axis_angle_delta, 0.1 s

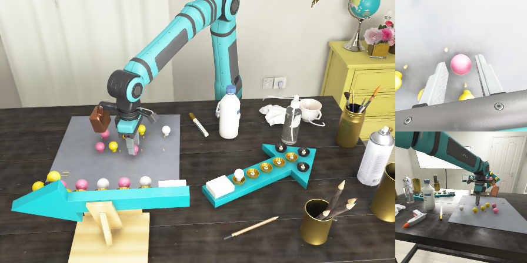R 696 -155 39, 0 0 -100, 98 18 0, 40. Camera 1551 369 834, -75 -27 -60, -33 94 0

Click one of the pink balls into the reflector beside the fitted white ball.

position: 0.0 -0.1 -0.8; rotation: -0.95 -0.23 -0.20 0.1
